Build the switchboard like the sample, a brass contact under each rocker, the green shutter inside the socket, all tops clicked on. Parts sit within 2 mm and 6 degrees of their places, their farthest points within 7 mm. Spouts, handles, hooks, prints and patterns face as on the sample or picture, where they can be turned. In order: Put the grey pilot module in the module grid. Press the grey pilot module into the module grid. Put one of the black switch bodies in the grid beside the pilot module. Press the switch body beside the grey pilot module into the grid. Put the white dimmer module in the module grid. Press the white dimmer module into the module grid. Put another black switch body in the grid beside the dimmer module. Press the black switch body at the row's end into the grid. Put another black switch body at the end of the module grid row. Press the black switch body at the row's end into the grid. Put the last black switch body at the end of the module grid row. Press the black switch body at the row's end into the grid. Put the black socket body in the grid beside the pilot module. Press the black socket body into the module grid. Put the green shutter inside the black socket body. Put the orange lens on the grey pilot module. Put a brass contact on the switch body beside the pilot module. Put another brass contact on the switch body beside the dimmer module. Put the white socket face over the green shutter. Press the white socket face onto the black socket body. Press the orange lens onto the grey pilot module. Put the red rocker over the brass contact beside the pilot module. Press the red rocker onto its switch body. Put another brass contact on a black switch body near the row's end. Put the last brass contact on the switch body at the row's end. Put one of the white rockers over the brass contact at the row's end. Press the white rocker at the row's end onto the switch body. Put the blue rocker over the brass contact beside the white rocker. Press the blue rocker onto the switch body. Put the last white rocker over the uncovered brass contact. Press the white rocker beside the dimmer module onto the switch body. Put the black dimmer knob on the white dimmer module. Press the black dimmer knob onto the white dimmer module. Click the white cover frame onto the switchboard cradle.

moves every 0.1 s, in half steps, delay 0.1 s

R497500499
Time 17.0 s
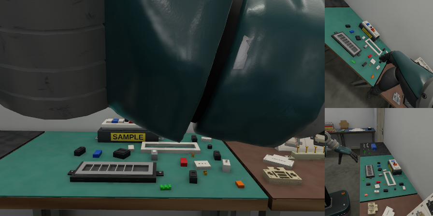C511 R529498361500600501478499598096t515488623i521606624m504606625r487607622l472604602e565506286

Rm500498500
Ri498500500m500481499r500489501l500498501
Ri496500500m500456485r500458494l502476507
Ri495500500m502446462r502437467l506446496
Rm502461457r503451448l507440468
Ri498500500m502484471l505464455
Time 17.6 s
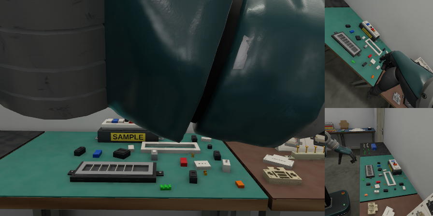C511 R529498361500600501478499598075t515488623i517605624m505552598r489548601l476560605e565506286

Rl501490466
Rm500499494l500501485
Rm500500495r500501495
Rl500501497 B504499497
B513495490
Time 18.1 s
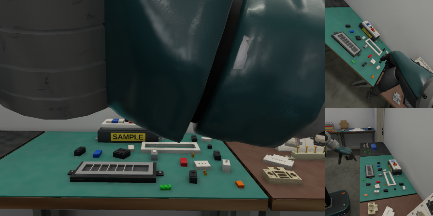C511 R529498361500600501478499598072t515488623i515606624m506544575r490540568l479539561e565506286

B527491480
B539486472
R499502509 B548483465
B552480462
B553480460
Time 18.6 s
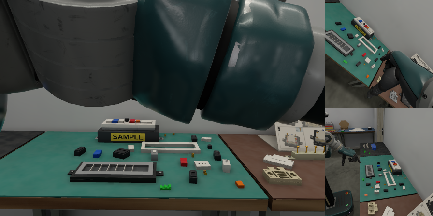C511 R540498372500600501487499599072t515488623i515606624m506544574r490540566l478539559e569506295

B550481462
B543484467
B534488475
B522492483
B509497492
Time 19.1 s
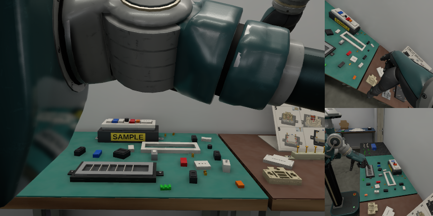C511 R557499385500600500500500600072t515488623i515606624m506544574r490540566l478539559e575506303

hold
hold
hold
hold
hold
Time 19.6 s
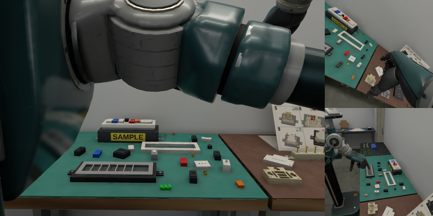C511 R557498384500600501500499600072t515488623i515606624m506544574r490540566l478539559e575506303

hold
hold
hold
R497496499
R497486499e499490498
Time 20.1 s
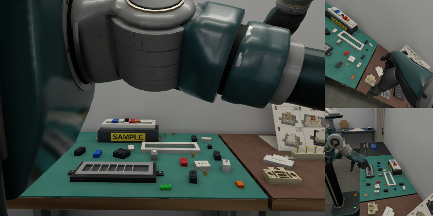C511 R557498384500600501500499600072t515488623i515606624m506544574r490540566l478539559e575506303

R498472501e499474496
R498460501e499462498
R496450499e501458504
R497452499e501460502
R498458501e499462498
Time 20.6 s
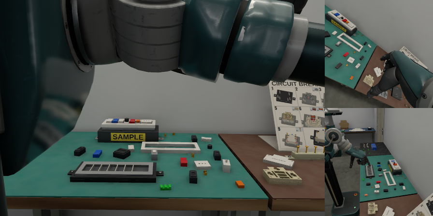C511 R557488384500600501500499600072t515488623i515606624m506544574r490540566l478539559e576496304

R497462499e499464496
R497462499e499466498
R497466499e497468499
R498462501e497466497
R497458499e499460496
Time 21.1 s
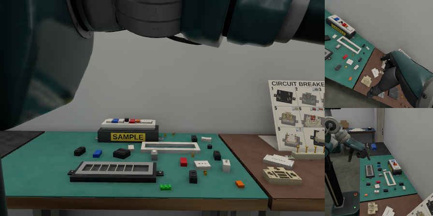C511 R558479384500600501500499600072t515488623i515606624m506544574r490540566l478539559e576486304

R496462499e499464496
R496464499e499466498
R498466501e499470496
R498476501e494474489
R497492499
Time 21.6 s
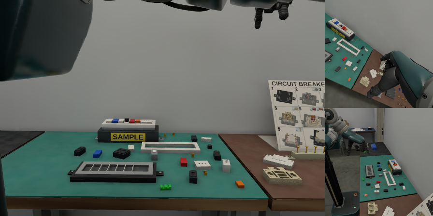C511 R558469384500600501500499600072t515488623i515606624m506544574r490540566l478539559e576477304

hold
R497500499
hold
hold
hold
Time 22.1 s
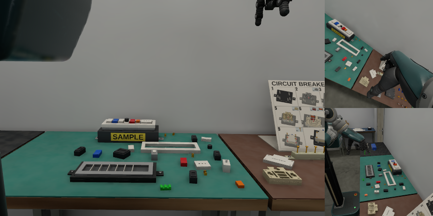C511 R558468384500600501500499600072t515488623i515606624m506544574r490540566l478539559e575476303

R498500501
R501506502500502500500
R503514503499504503500
R504520507499506503500e496516499
R506524511497508503500e497520503
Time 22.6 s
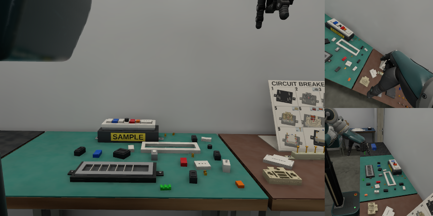C511 R559471385499600500503500600072t515488623i515606624m506544574r490540566l478539559e575478303

R506530513497508503500e495522504
R507538515497508505500e492526503
R505544515497510505500e491530505
R504550518496512506500e491532505
R501556521495512504500e490534508
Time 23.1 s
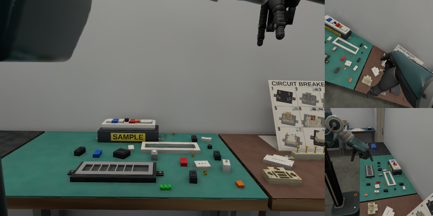C511 R561482389494600497512504599072t515488623i515606624m506544574r490540566l478539559e573485304

R498560524495510504500e489538510
R492564526496508506500e487542511
R485568530496508506500e485544518
R479570532495508504500e484546522
R472570535495506504500e483546525
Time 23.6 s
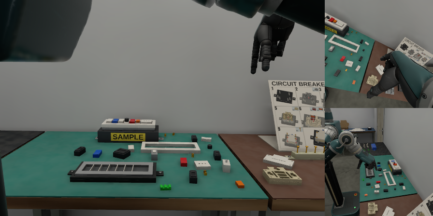C511 R558500397489599492520510598072t515488623i515606624m506544574r490540566l478539559e570495309

R462570538497504503500e480546528
R455570541497502503500e479546532
R446566541498500501500e478546535
R440562541498496501500e477544537
R434556541500494500500e475540540
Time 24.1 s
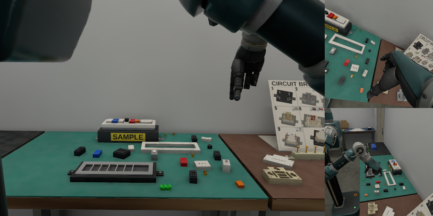C511 R546519408486598489520514597072t515488623i515606624m506544574r490540566l478539559e565507319

R427552541501494497500e476536542
R422546539503492497500e476532542
R420540537503492497500e476530542
R419534536505490496500
R420526533505488496500
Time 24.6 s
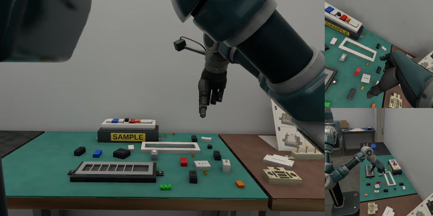C511 R526531420490599490513512598072t515488623i515606624m506544574r490540566l478539559e559515332

R423522528507488496500e480516541
R424516525507490496500e481512538
R429512520507490496500e482508535
R434508518507488496500e484506533
R441506513507488496500e487506530
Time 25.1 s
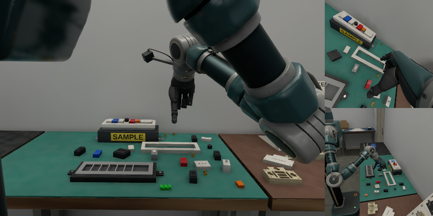C511 R507536427496600494503506600072t515488623i515606624m506544574r490540566l478539559e553518343

R449504511507492496500e490504527
R456504508507492496500e491502522
R464500506505494496500e493500517
R472500503504496499500e496498512
R482500502504496499500
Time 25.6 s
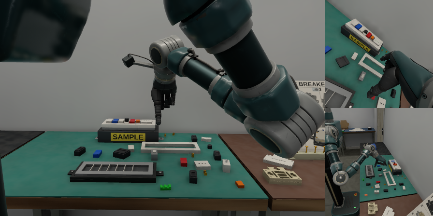C511 R496537430500600499497501600072t515488623i515606624m506544574r490540566l478539559e550519349

R490500501
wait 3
R497498497
R497500497t500504501i500496501
R497506497t500510502i500491502
R499514498t500512501i500488501
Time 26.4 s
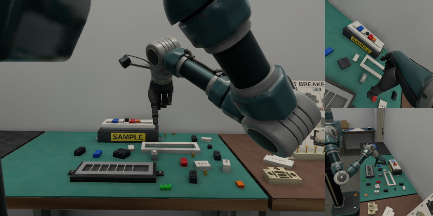C511 R495537430500600500495500600067t515490624i515602625m506544574r490540566l478539559e550519349

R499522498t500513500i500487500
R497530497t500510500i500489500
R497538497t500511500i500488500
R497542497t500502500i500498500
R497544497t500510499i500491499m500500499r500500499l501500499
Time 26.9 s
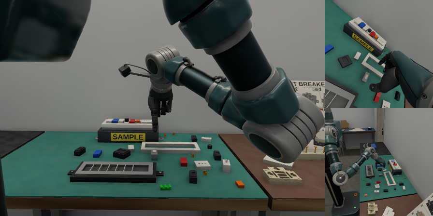C511 R495545430500600500495500600039t515509625i515582626m506544574r490540566l478539559e549521345

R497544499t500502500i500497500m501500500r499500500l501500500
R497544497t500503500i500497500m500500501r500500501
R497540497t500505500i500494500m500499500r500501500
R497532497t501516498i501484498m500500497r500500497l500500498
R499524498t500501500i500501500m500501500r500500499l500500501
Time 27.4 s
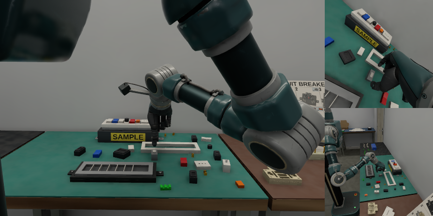C511 R495557430500600500495500600028t515516624i515575625m506543574r490540566l479539559e547524341

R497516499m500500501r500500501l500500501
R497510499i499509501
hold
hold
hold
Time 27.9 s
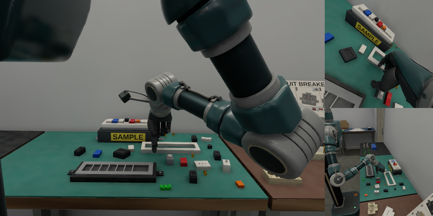C511 R495560430500600500495500600030t515515624i515578626m506543574r490540566l479539560e547524341

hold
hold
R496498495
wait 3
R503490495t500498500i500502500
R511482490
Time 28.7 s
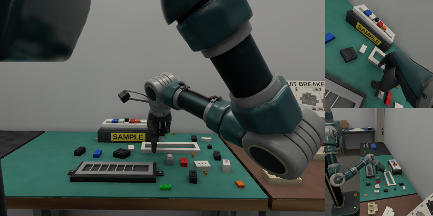C511 R495560429500600500495500600030t515515624i515578626m506543574r490540566l479539560e547524340

R527486480500502500500t500499500i500501500
R541494471
R544502466500504500500
R540506470500504500500
R528510478500504500500
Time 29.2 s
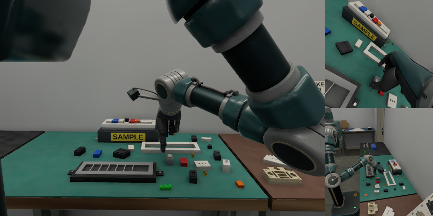C511 R504558423500600500498500600032t515514624i515580626m506543574r490540566l479539560e556518332

R515512489
R504508494
hold
hold
hold
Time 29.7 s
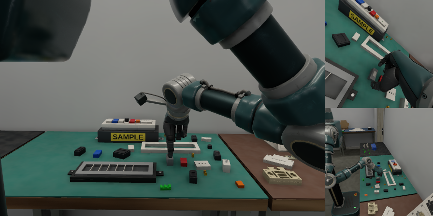C511 R507560421500600500499500600032t515514624i515580626m506543574r490540566l479539560e557517329

R498506501
R498516501
R497524499
R499526498
R499524498
R497520499
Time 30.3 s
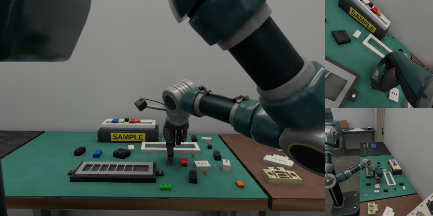C511 R508566421500600500499500600032t515514624i515580626m506543574r490540566l479539560e555519328

R497516499
R497514499
hold
R499504496
R499504496499498498500
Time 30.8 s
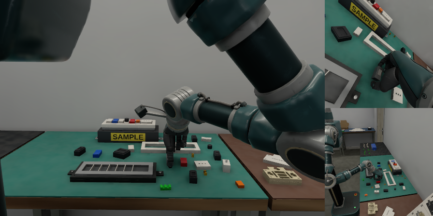C511 R507569422500600500499500600032t515514624i515580625m506543574r490540566l479539560e554519328

hold
hold
R497492499
R497482497t499503500i500497500
R499482498t499505500i500495500
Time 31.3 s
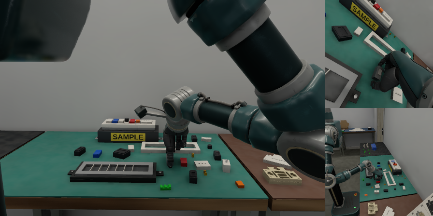C511 R507568421500600500498500600032t515514624i515580625m506543574r490540566l479539560e555519328

Rt500505500i500495500
Rt500505500i500495500
Rt500504500i500495500
Rt500504500i500494500
Rt500501500i500498500
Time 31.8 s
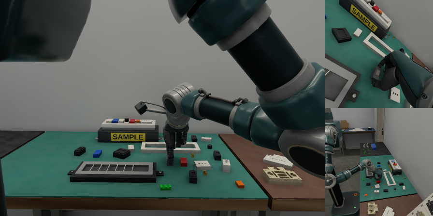C511 R508566421501600500498500600022t515520625i515572626m506543574r490540566l479539560e555519328

Rt501507498i501493498m500500499r500500499l500500499
Rt501514497i502486497m500500497r500500497l500500497
Rt501518496i502483496l501500497
Rm500500497r500500497
Rt501518496i502483496m500500497r500500497l501501498
Rm500500497l501500498
